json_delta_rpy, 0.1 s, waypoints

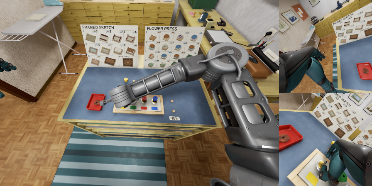R 521 -49 926, 0 0 -100, 97 -26 0, 15, tips 18 25 107, 17 68 108, 6 44 67, -11 41 59. L 560 272 1213, 0 0 -100, -100 0 0, 96, tips 15 12 123, 21 -106 124, 4 -106 125, -13 -107 122. Base. Head -24 58. Camera 223 -28 1430, 49 -22 -85, -41 -91 0

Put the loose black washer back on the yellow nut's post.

{"right": {"position": {"x": 5.6, "y": -5.9, "z": 19.6}, "rotation": {"roll": 0.2, "pitch": 0.2, "yaw": -0.7}, "grip": 0.17, "thumb": {"thumb_x": -0.1, "thumb_y": 0.5, "thumb_z": 0.0}, "index": {"index_x": 0.0, "index_y": -0.5, "index_z": -0.1}, "middle": {"middle_x": 0.0, "middle_y": 0.0, "middle_z": 7.3}, "ring": {"ring_x": 1.0, "ring_y": -1.0, "ring_z": 6.0}}, "left": {"position": {"x": 0.0, "y": 0.1, "z": 0.0}}, "base": {"forward": 0.0, "left": -0.4, "turn_left": 0.0}, "head": {"pan": 0.4, "tilt": -0.1}}
